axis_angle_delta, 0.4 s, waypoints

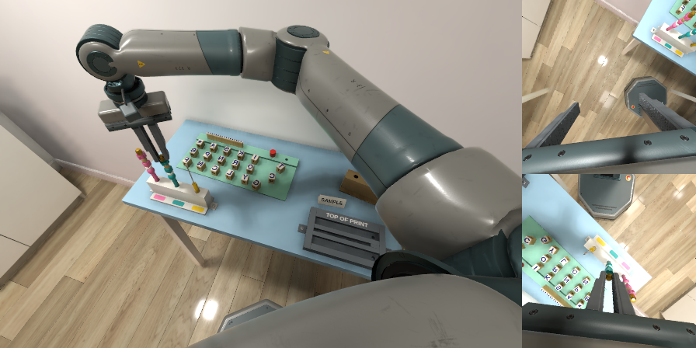R 583 91 218, 0 0 -100, 3 100 0, 14. L 424 458 389, 0 0 -100, 0 -100 0, 128. Base. Camera 126 -22 651, 56 -21 -80, -35 -94 0

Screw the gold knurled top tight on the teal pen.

right position: 0.0 0.0 0.0; rotation: 0.00 0.00 -1.00 57.8; gripper: 0.9
left position: 0.0 0.0 0.0
base: 0.0 0.0 0.0
